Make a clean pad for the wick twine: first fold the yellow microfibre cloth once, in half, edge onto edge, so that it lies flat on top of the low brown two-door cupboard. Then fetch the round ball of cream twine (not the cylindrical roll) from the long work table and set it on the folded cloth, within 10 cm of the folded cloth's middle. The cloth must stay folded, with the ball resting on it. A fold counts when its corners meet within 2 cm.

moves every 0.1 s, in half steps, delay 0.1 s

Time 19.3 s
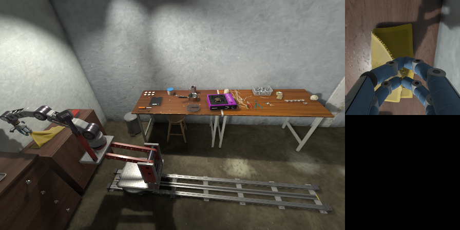C539 R095750520501600508401500514000t519497647i518506649m482505647r482490648e188684511

hold
R500498500
hold
hold
hold
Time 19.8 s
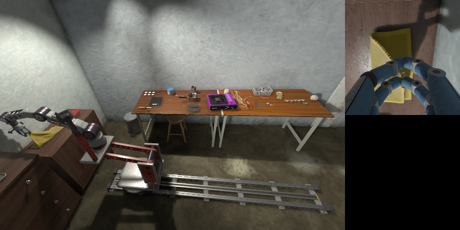C539 R094750519501600508401500514000t519497647i518506649m482505647r482490648e187685511

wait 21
R490496498
R482494495
R480496493
R482494493
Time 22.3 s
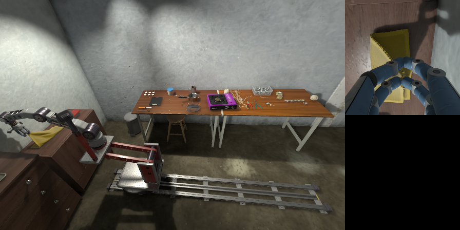C539 R092749518501600508401500514000t519497647i518506649m482505647r482490648e185688511

hold
R496498500
hold
R500502500
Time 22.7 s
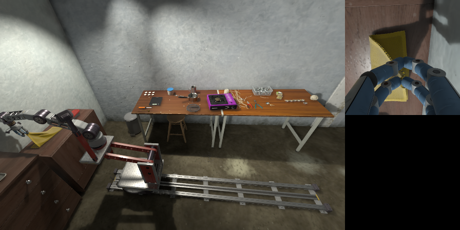C539 R089748517501600508401500514000t519497647i518506649m482505647r482490648e183692510

hold
hold
hold
hold
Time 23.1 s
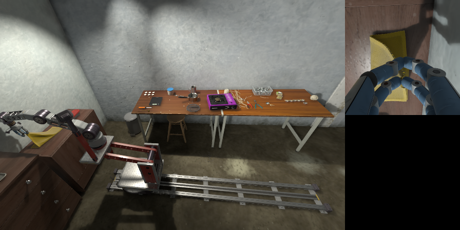C539 R089748517501600508401500514000t519497647i518506649m482505647r482490648e183692510

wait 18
R504498500
R524496505498496500500
R548492508496494500500
R568490511496492502500
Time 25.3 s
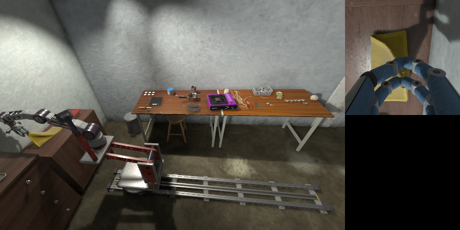C539 R092748518501600507401500513000t519497647i518506649m482505647r482490648e185688511

R578496511496492502500
R584502509496492500500
R582514505496492498500
R578522501496492500500
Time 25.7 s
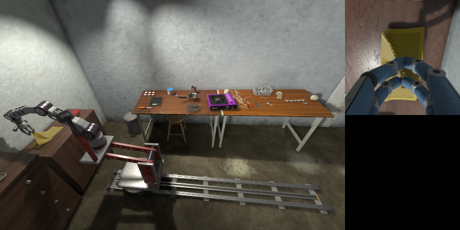C539 R110748520500600504400500506000t519497647i518506649m482505647r482490648e204666512

R574530499496492500500
R560528494494492500500
R544524494496492498500
R524514497498496498500
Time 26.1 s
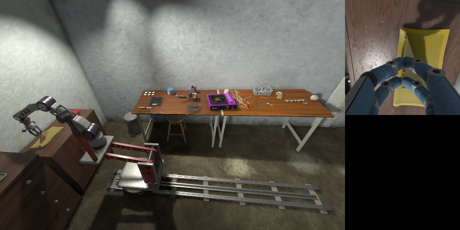C539 R123753520499600501400499501000t519498647i518506649m482505647r482490648e212659513

hold
hold
hold
hold
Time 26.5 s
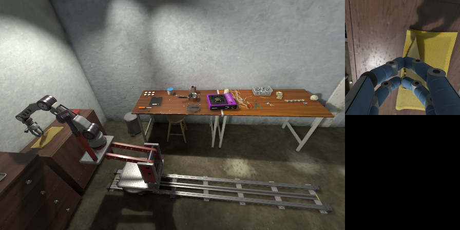C539 R126755519500600500400500499000t519498647i518506649m482505647r482490648e214658513

hold
hold
hold
hold
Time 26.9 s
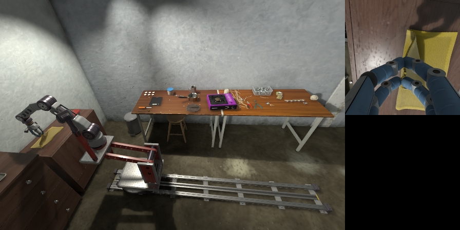C539 R126755519500600500400500499000t519498647i518506649m482505647r482490648e214658513

hold
hold
hold
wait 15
R480508493498490504500
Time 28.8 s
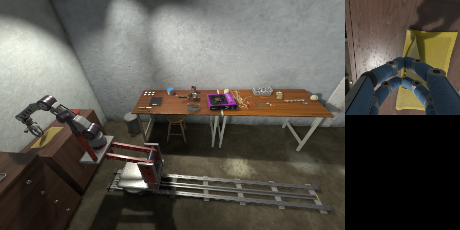C539 R126755519500600500400500499000t519498647i518506649m482505647r482490648e214658513

R460516486494482506500
R449522484494480506500
R445524484494478506500
R445526482494478508500
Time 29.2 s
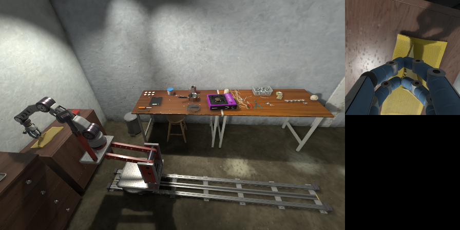C539 R116759516496600496401496484000t519498647i518506649m482505647r482490648e206664513

R447528484494478508500
R447528484494480508500
R449532484494480506500
R451534482494478506500
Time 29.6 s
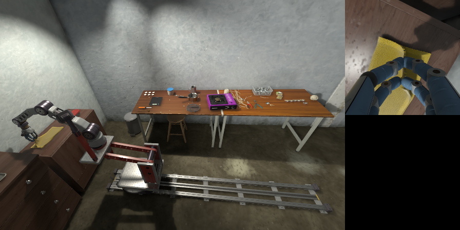C539 R104765512493599490405490469000t519498647i518506649m482505647r482490648e198672513

R455540480496478508500
R461544478494480508500
R467546477494480508500
R477544481494480508500
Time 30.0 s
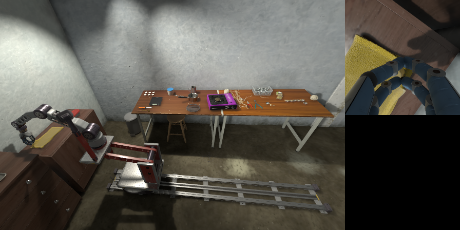C539 R096774508490598485411485457000t519498647i518506649m482505647r482490648e192679512

R487534485494480506500
R494520492496488504500
hold
hold
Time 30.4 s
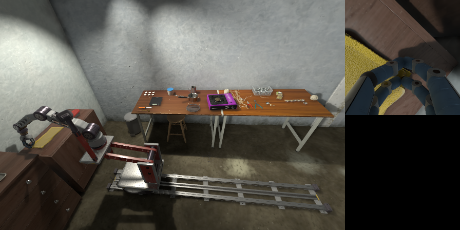C539 R093780505489597481417480448000t519498647i518506649m482505647r482490648e188684513

hold
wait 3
R500510500
R500518498
R500514498
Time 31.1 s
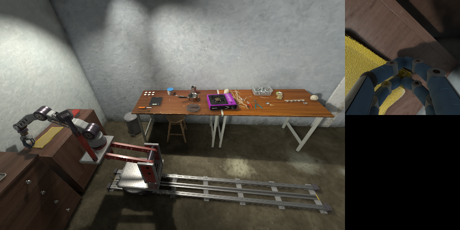C539 R093781505489597481417480448000t519498647i518506649m482505647r482490648e188684513

hold
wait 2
R500494500r500543469
R500486500t500516490i500469480m500474484r500531482
R500472500t500479503i500509500m500513502r500492500
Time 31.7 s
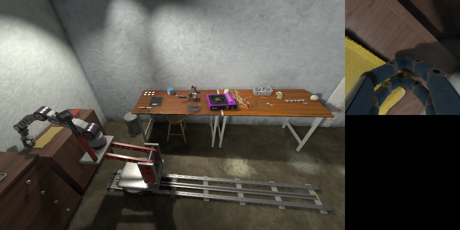C539 R093781504489597481417480448000t519497647i518506649m482505647r482490648e188684512

R500462500t500451502i500549500m500550502r500454500
R502450502t500448501i500551501m500558500r500446498
R504444506t500461498i500548498m500549497r500453497
R511440514500514496500t500480496m500522496r500479496
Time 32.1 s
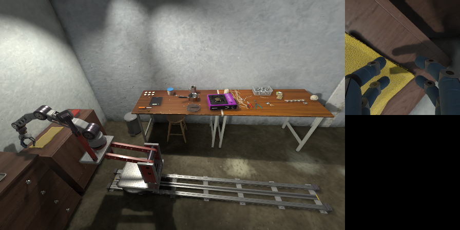C539 R094774505489597481417480448067t519456650i518539651m482542651r482458650e190681512

R517446521498528490500i500511497
R523448523496534488500
R525452527496536488500t500499500
R529452529496538488500
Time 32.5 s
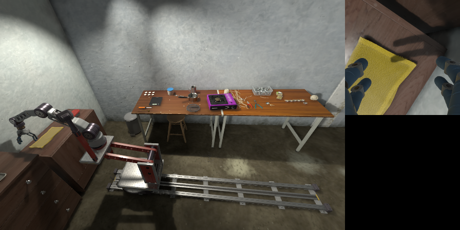C539 R097762509491598481409484463110t519437647i518562647m482563647r482437646e194676514

R529456531496538488500t500501500
R529454531498536488500
R529454531498536488500
R529454531496536488500
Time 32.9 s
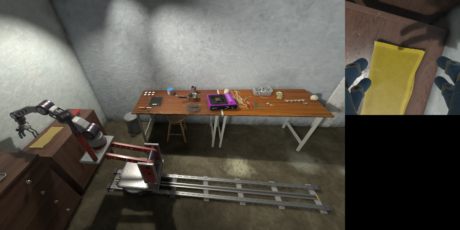C539 R104751515494598481401492491110t519437647i518563647m482563647r482437646e199671517

R527460529496534488500
R517474517498522492500
hold
hold
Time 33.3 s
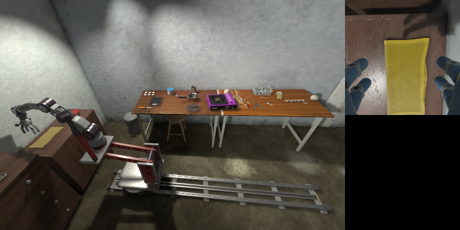C539 R109743521497598480401500514110t519437647i518563647m482563647r482437646e203667519

hold
hold
B498500498
B494500496
B489500493
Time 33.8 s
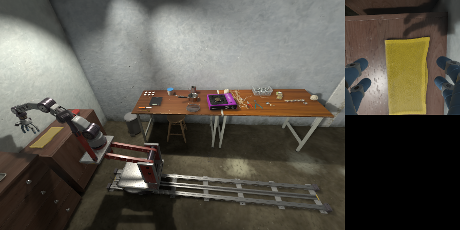C539 R109743521497598480401500514110t519437647i518563647m482563647r482437646e203667519

B484500489
B480500486
B476499483
B471499480
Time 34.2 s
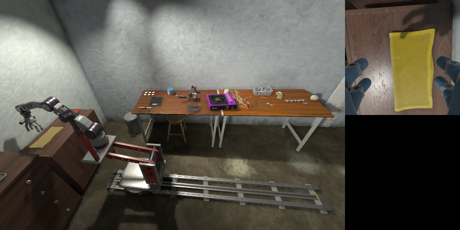C539 R117743528497598480402500517110t519437647i518563647m482563647r482437646e210667523

B467499477
B463497475
B459496472
B454496470
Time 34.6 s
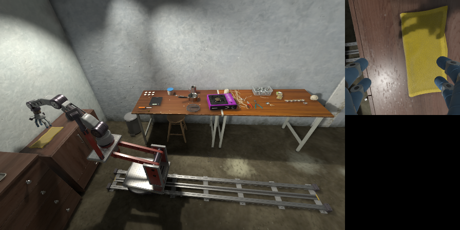C539 R136743545495598481403500525110t519437647i518563647m482563647r482437646e232667534

B451494467
B448492465
B444491463
B441488462
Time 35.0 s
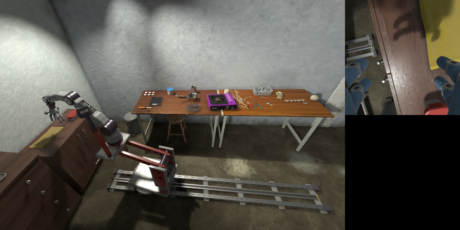C539 R160743564493598481406500534110t519437647i518563647m482563647r482437646e252667543

B439485460
B437483458
B434481457
B433478456
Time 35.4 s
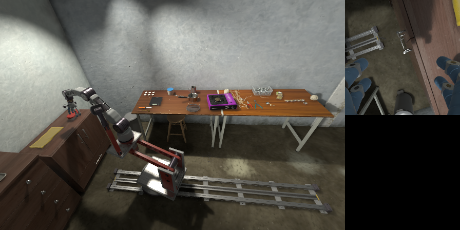C539 R204743591491598482411500546110t519437647i518563647m482563647r482437646e297667560

B433474455
B433472454
B433470454
B434467454
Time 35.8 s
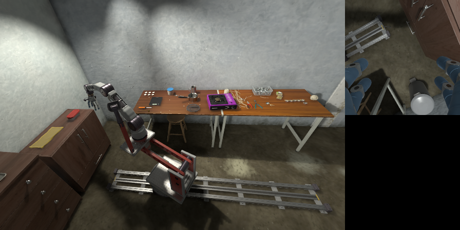C539 R245743613489598483418500557110t519437647i518563647m482563647r482437646e329667570

B435465454
B436463455
B439460455
B442459455
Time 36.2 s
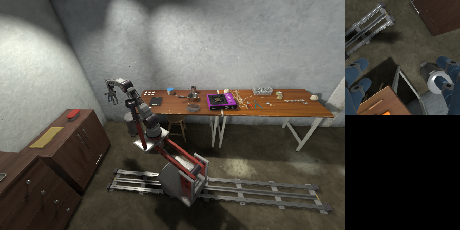C539 R304743639486598485428500569110t519437647i518563647m482563647r482437646e386667585

B444459456
B447459458
B451458459
B455458460
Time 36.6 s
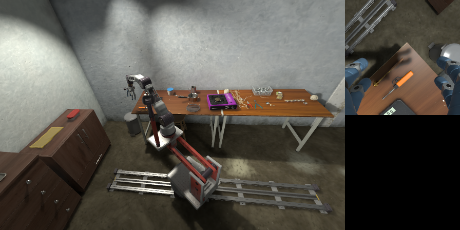C539 R357743658484598487437500578110t519437647i518563647m482563647r482437646e430667594

B458460462
B461461464
B465462466
B469464468
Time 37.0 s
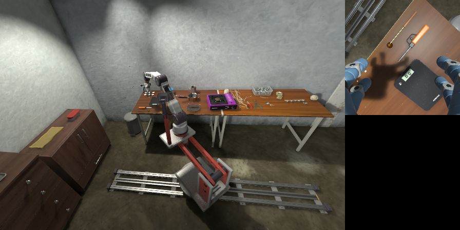C539 R399743671483598489446500584110t519437647i518563647m482563647r482437646e460667599

B472466470
B476469473
B479472476
B482475478
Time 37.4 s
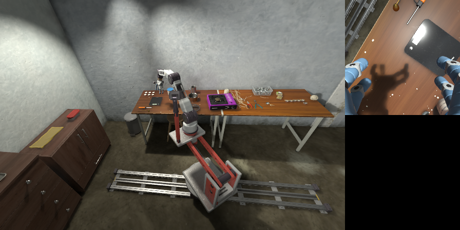C539 R438743681482598491454500589110t519437647i518563647m482563647r482437646e491667604

B485477481
B487481484
B490485487
B493489490
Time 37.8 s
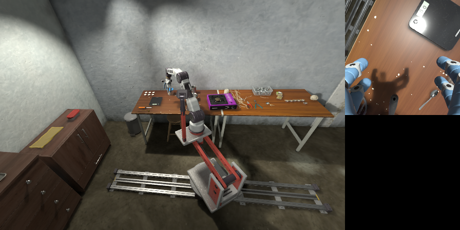C539 R463743686482598492459500591110t519437647i518563647m482563647r482437646e511667606

B495492494
B498496497
B499498498
B498497497
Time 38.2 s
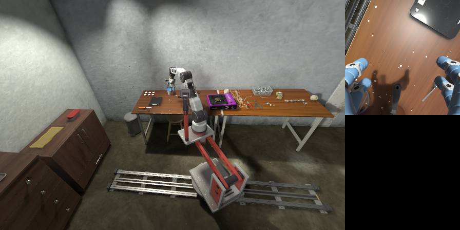C539 R472743688482598492461500592110t519437647i518563647m482563647r482437646e519667607

B495493495
B493488492
B491484489
B488481486
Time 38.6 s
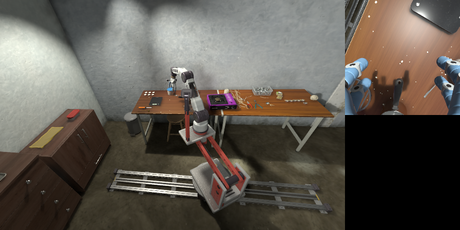C539 R478743689482598492462500593110t519437647i518563647m482563647r482437646e524667607

B487477483
B486473480
B483469478
B481465476
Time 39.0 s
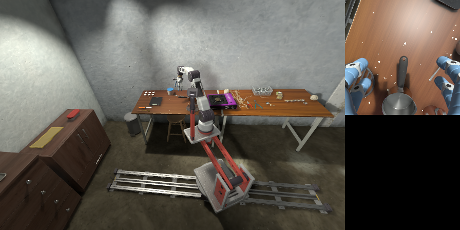C539 R504743693481598493468500595110t519437647i518563647m482563647r482437646e549667609

B481461473
B480457470
B479453468
B479449467
